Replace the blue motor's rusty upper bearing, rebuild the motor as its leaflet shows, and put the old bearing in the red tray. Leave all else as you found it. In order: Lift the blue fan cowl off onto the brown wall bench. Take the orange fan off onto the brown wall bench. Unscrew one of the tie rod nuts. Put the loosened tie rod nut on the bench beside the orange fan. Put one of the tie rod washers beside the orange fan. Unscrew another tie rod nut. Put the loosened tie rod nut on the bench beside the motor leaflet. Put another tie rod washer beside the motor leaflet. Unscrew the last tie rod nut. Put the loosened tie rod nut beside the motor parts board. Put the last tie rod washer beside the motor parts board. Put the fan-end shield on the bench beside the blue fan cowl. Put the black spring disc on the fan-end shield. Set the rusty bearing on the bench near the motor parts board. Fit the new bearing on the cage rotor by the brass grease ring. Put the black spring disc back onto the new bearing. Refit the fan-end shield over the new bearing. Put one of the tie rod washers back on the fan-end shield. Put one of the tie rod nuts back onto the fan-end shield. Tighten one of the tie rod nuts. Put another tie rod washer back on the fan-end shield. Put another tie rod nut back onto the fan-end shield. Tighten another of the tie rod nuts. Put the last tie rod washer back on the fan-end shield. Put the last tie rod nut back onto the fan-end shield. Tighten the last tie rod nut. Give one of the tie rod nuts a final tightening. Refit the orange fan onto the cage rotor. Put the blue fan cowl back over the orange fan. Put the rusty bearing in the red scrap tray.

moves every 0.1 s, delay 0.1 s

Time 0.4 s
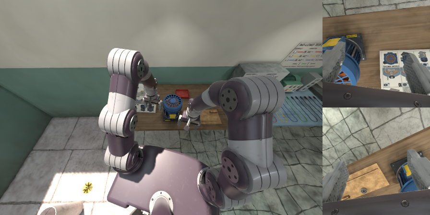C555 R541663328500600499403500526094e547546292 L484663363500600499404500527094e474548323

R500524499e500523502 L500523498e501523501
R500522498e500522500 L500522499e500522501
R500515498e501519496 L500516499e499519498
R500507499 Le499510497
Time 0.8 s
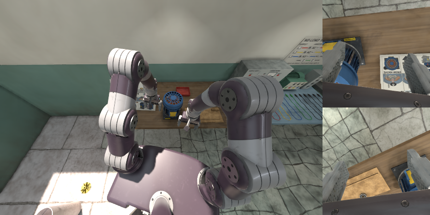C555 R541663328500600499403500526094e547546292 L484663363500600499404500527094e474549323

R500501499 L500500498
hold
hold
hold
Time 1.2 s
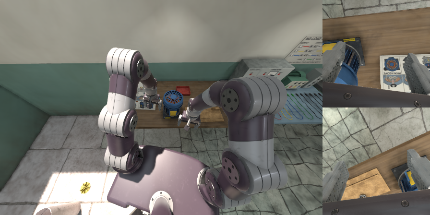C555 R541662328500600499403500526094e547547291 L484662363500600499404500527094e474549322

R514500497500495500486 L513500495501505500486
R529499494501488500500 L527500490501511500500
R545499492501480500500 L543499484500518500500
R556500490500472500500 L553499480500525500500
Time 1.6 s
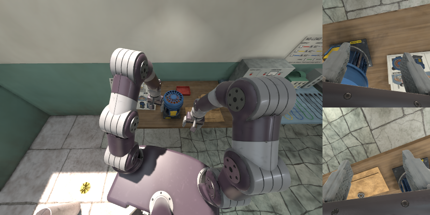C555 R549662327500600500401500514080e551546290 L492662361500600500407500537080e478549321

R563501489500465499500 L559500478500532500500
R566501489500461499500 L561500477500537500500
R566501489500458498500 L562500477500539499500
R566501488500457498500 L562500477499540499500
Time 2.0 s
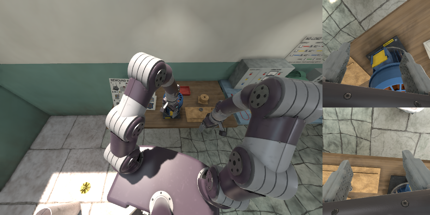C555 R574663323498600500407498463080e563546289 L516662352499600501435499576080e490550317

R566502488500458498500 L562501477499541499500
R565503489500461498500 L562502477499541499500
R559505489500467498500 L562503477500539499500
R551506490500474498500 L560503478500536499500
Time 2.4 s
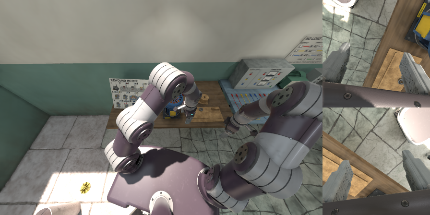C555 R602664320498600500444499417080e578549288 L543663343498600500489500599080e504555313

R536507493500482498500 L554503480499530498500
R522506496500489498500 L546505482499523498500
R509503498500495498500 L532506487500516499500
R502500498 L519507492500510499500
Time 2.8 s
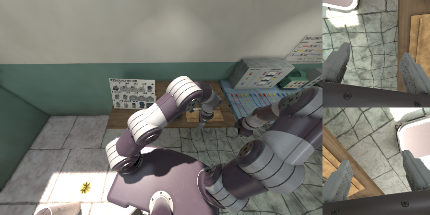C555 R615667318499600500465500406080e587553288 L564666336499600500529500596080e516564309

R499499499 L509504496
hold
hold
hold
hold
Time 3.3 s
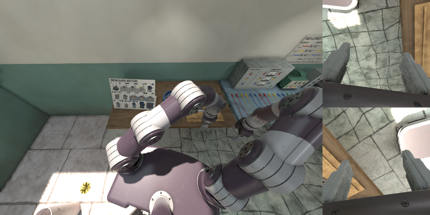C555 R616668317500600500465500406080e588554288 L568667334500600500534500594080e520567308

hold
R498498499 L498498499
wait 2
R498499499
hold
B500500501
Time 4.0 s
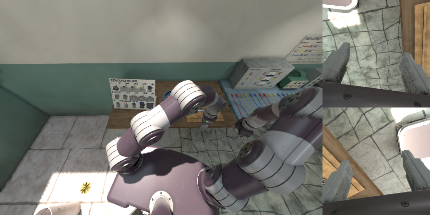C555 R615667317500600500465500406080e587553288 L568667334500600500534500594080e520567308

B504502507
B510504520
B516507534
B522511547
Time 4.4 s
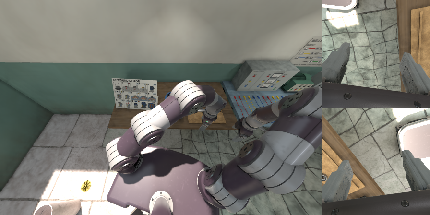C555 R615667318500600501465500406080e588553288 L568667335500600500534500594080e520567309

B527514558
B531515567
B533517572
B535518575
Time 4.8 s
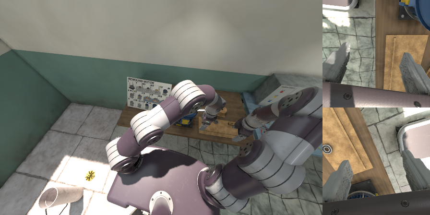C555 R615667318500600500465500406080e588553283 L568667335500600500534500594080e521567306

B535518575
B533516571
B529515564
B525513555
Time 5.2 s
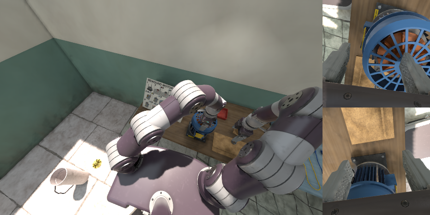C555 R615667317500600500465500406080e588553283 L568667334500600500534500594080e521567305

L498498497501501500500 B520510544
B515506530
B508503516
hold
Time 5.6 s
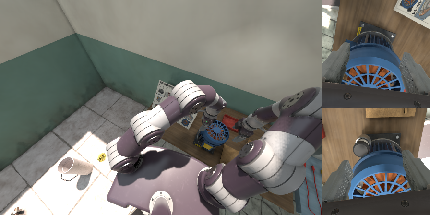C555 R616667316500600500465500406080e588553285 L568667334500600500535500594080e520567306

hold
hold
hold
hold
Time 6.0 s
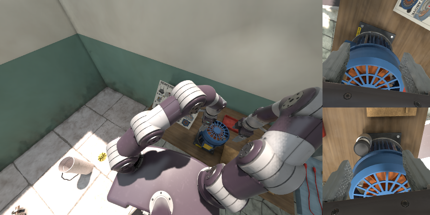C555 R615667317500600500465500406080e587553288 L568667334500600501535500594080e519567308

hold
hold
hold
hold
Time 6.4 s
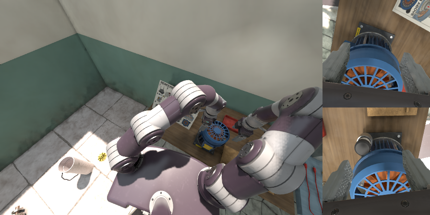C555 R615667317500600500465500406080e587553287 L568667334500600500535500594080e519567308

R498501499 L499501499
R498511499 L500512499
R497521497 L502523497
R498526496 L503528496
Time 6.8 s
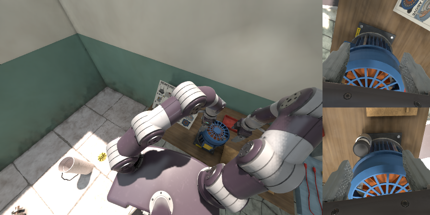C555 R615671317500600500465500406080e589555289 L569671334500600500535500594080e521568308

R497525497 L503528496500500499500
R495521499 L504523496
R493516500 L504516497
R493509501 L503509497
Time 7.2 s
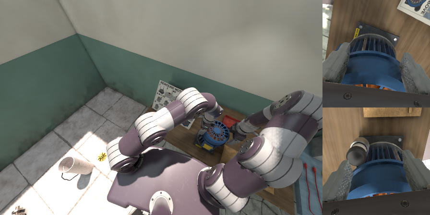C555 R614681316500600500465500406080e592561292 L570682333500600500535500594080e524576309

R493503501 L504503497
R492500501 L505501497
R493500501 L505500497
R494500501
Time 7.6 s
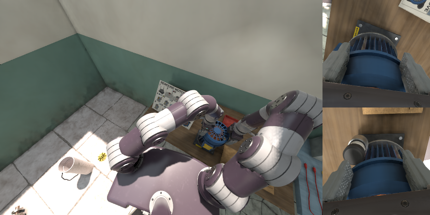C555 R612683317500600500464500407080e592563294 L572684332500600500534500594080e526579309

L504499497
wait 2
R494497501 L504496497
R493493501 L505492497
R493486501 L505485497
R493480500 L504479496
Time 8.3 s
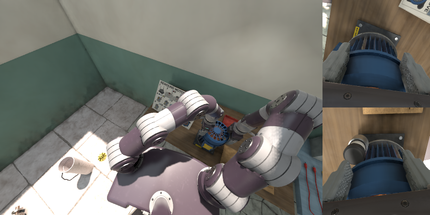C555 R612682317500600500465500406080e591562294 L572683332500600500534500594080e526578309

R493474500 L505473496
R494470500 L505468497
R491471501 L503469498
R487473504 L498472500
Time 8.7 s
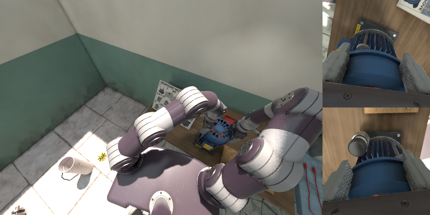C555 R612672317501600500465500406080e587556290 L572673332500600500534500594080e523572307

R476475509 L487474505
R465476514 L476475510
R457478518 L468477513
R452481520 L463479515
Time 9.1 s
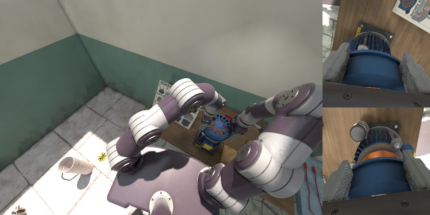C555 R605662320500600500465500406080e579549287 L565663335500600500534499594081e516563308

R450484521 L461482516
R450487521 L461485516
R450489522 L461488517
R449491522 L460490517
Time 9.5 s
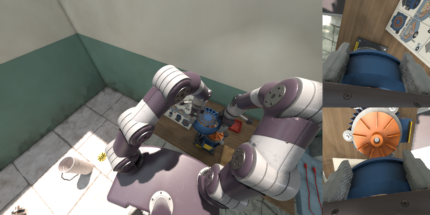C555 R587656328501600499465499406081e569545287 L548657343501600500534499594081e505554310

R449494523 L460493517
R449497522 L461496517
R454499521 L465498515
R461500517 L473499511
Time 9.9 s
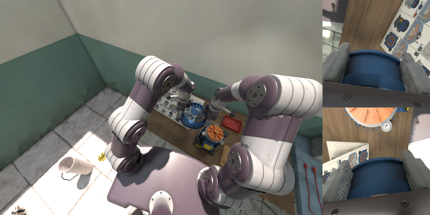C555 R568654336501600498465499406081e560546290 L529655351501600500534499594081e494550313

R475500511 L487499505
L499498500
hold
hold
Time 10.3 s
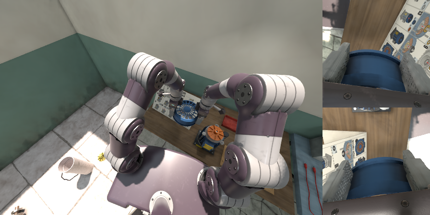C555 R560655339501600498464499407081e557547293 L520655355501600500534499594081e491549314

hold
hold
hold
R481500509 L492501503
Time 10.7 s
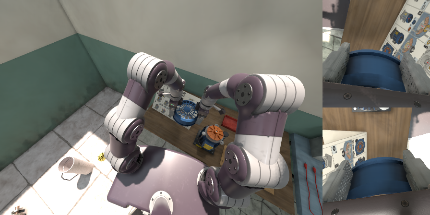C555 R560655339500600499464499407081e556547293 L520655355500600501534499594081e490549314

R467504515 L477504509
R456508520 L466509514
R451513523 L461513517
R450518523 L461518517
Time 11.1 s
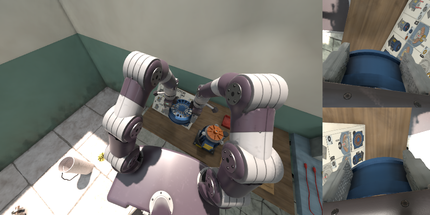C555 R550657344500600498464499407081e551550297 L510658360501600501534499594081e486549318

R452523522 L463523516
R455527520 L466528514
R458531519 L469531512
R462536517 L473535510
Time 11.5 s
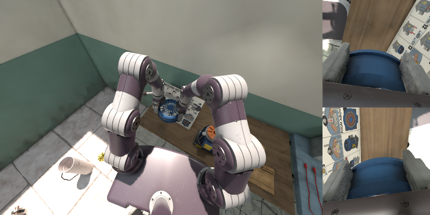C555 R533667351501600498464498407081e542559307 L493668367501600501535499594081e479555327

R466540515 L477540509
R471542514 L481543507
R474544512 L485545505
R478546510 L489547503
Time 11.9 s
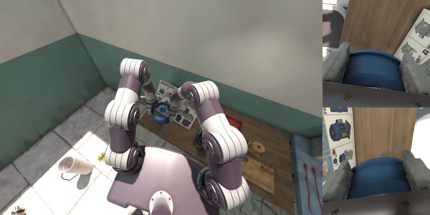C555 R521685357501600497464498407081e534574315 L481685372501600501535499594081e474567338

R482547508 L492547502
R485548507 L496548500
R488547505 L499548499
R491544504 L501544498
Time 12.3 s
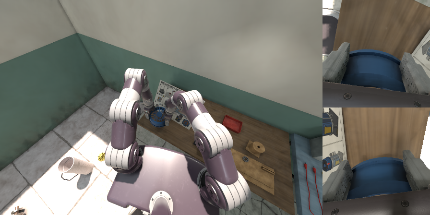C555 R515706359501600498464498407081e529593321 L475706375501600500535499594081e472584347

R493538504 L503538497
R494528503 L504529497
R495519503 L505520497
R495511503 L505512497
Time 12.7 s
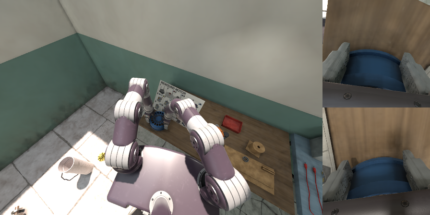C555 R514723359500600498464498407081e527608323 L474723375500600500535499594081e471600351

R495507503 L505508496
L504504497
R494501503
hold
